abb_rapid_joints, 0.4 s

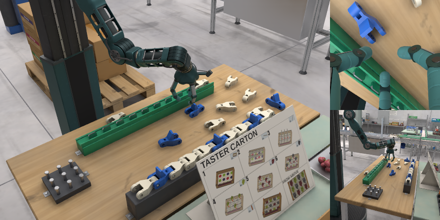R joints -9 25 81 42 -102 101, 499 145 112, -1 1 -100, 16 -99 -2, 46, tips 0 -31 152, 27 15 153, -27 16 152. Torso joints 811. Base. Camera 1229 -784 921, -55 59 -59, 75 66 -4
MoveAbsJ [-9.5,25.4,80.8,42.1,-102.5,101.3], vmax, fine, tool0;
g_MoveTo 45.9;
Set_thumb [0.0,-31.4,152.4];
Set_index [26.8,15.5,152.5];
Set_middle [-27.1,15.7,152.2];
Set_torso [811.0];
Set_base [0.0,0.0,0.0];

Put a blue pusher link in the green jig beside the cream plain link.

MoveAbsJ [2.0,24.3,81.5,41.6,-97.8,104.9], vmax, fine, tool0;
g_MoveTo 46.1;
Set_thumb [0.0,-31.5,152.4];
Set_index [26.9,15.6,152.5];
Set_middle [-27.5,15.3,152.2];
Set_base [-0.1,0.0,0.0];
